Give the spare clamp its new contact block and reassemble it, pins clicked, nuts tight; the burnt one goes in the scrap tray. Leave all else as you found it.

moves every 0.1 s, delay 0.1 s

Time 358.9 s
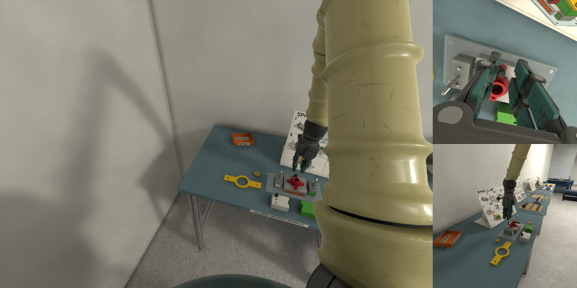C539 R600647392500600500595500470024e558485349

hold
R499500500
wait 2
R499505500
R499512500e502509508
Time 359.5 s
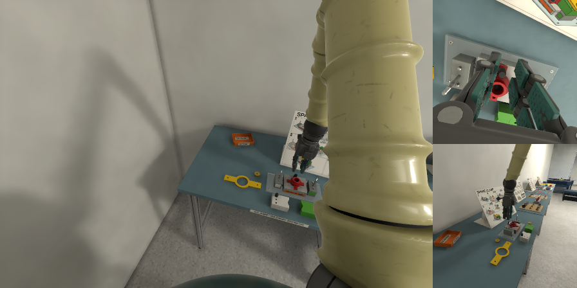C539 R599647392500600500595500470024e557485349

R500517500
R500517500
R499513500
R499509499
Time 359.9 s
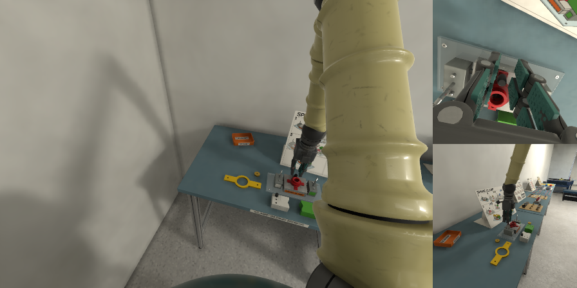C539 R599654392500600500595500470024e559489352

R499504499
hold
hold
R500500499500500500484
